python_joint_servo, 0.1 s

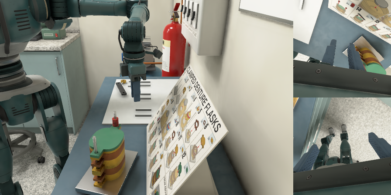R joints 119 47 -94 114 -65 97 -112, 378 -176 1225, 0 0 -100, 0 -100 0, 110. L joints 87 55 -96 99 -93 82 109, 475 278 1016, 1 0 -100, 90 -43 1, 26. Torso joints 502. Base. Camera 1038 -150 1347, -69 58 -43, 65 76 0
right.servo_j([2.081, 0.823, -1.648, 1.985, -1.132, 1.702, -1.963])
right.gripper.move(0.110)
left.servo_j([1.525, 0.955, -1.676, 1.722, -1.631, 1.427, 1.904])
left.gripper.move(0.026)
torso.move(0.502)
base.move(0.000, 0.000, 0.000)

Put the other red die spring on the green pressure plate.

left.servo_j([1.489, 1.080, -1.685, 1.757, -1.655, 1.385, 1.757])
